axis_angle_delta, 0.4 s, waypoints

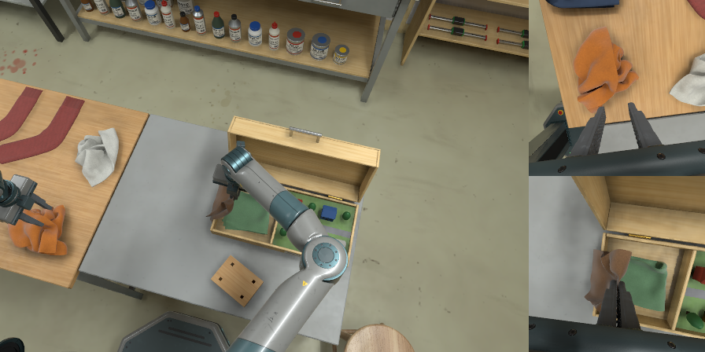R 665 -138 116, 0 11 -99, 0 -99 -11, 3. L 438 414 155, 0 0 -100, 100 0 0, 44. Base. Camera 268 -339 1265, 39 10 -92, 25 -97 0

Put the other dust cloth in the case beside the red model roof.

right position: 0.0 -4.6 -2.8; rotation: 1.00 0.02 0.00 6.4; gripper: 0.1
left position: 0.0 0.0 0.0
base: 0.0 0.0 0.0
